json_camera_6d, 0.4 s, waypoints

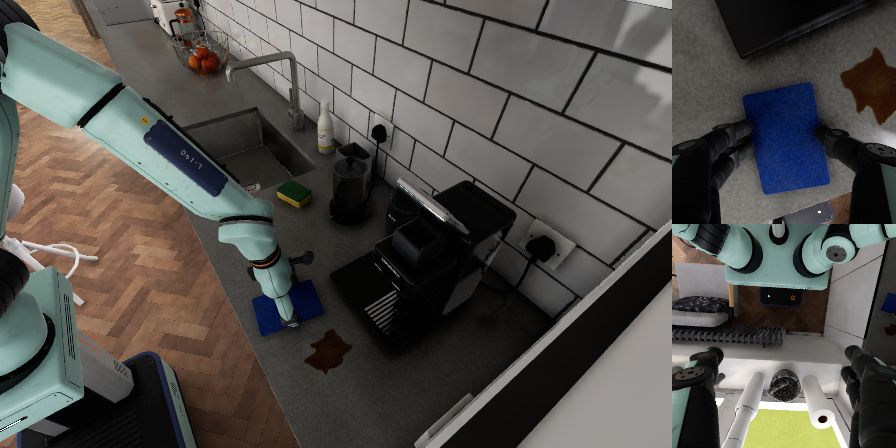R -566 156 49, 0 69 73, 83 -40 38, 152, tips 0 -92 177, 15 90 178, -15 90 178. L -105 174 735, 15 63 76, 25 72 -65, 81, tips 0 52 177, 15 -51 178, -15 -52 178. Camera 678, 1 -69 -73
{"right": {"position": [-0.566, 0.156, 0.049], "rotation": [-0.552, -0.607, 0.572, 0.834, -0.399, 0.382], "gripper": 0.152, "thumb": [0.000, -0.092, 0.177], "index": [0.015, 0.090, 0.178], "middle": [-0.015, 0.090, 0.178]}, "left": {"position": [-0.105, 0.174, 0.735], "rotation": [0.956, -0.288, 0.054, 0.253, 0.718, -0.649], "gripper": 0.081, "thumb": [0.000, 0.052, 0.177], "index": [0.015, -0.051, 0.178], "middle": [-0.015, -0.052, 0.178]}}

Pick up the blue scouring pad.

{"right": {"position": [-0.565, 0.156, 0.049], "rotation": [-0.552, -0.607, 0.571, 0.834, -0.399, 0.383], "gripper": 0.152, "thumb": [0.000, -0.092, 0.177], "index": [0.015, 0.090, 0.178], "middle": [-0.015, 0.090, 0.178]}, "left": {"position": [-0.044, 0.226, 0.690], "rotation": [0.895, -0.413, 0.169, 0.427, 0.681, -0.594], "gripper": 0.083, "thumb": [0.000, 0.054, 0.177], "index": [0.015, -0.051, 0.178], "middle": [-0.015, -0.050, 0.178]}}
